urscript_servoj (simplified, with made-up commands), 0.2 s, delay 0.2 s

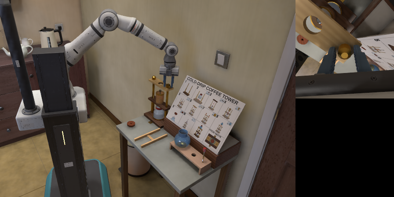R joints 99 42 79 0 59 106, -39 -626 295, 0 0 -100, -43 -90 0, 33. Torso joints 537. Base. Camera -1246 -141 929, 83 -25 -49, -27 -96 3
servoj([1.7276, 0.7375, 1.3761, -0.0018, 1.0276, 1.8560])
rq_move(179)
set_torso([0.537])
set_base([0.000, 0.000, 0.0000])

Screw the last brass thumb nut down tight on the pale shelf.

servoj([1.7282, 0.7377, 1.3774, -0.0009, 1.0246, 0.9536])
set_base([0.000, 0.000, 0.0001])
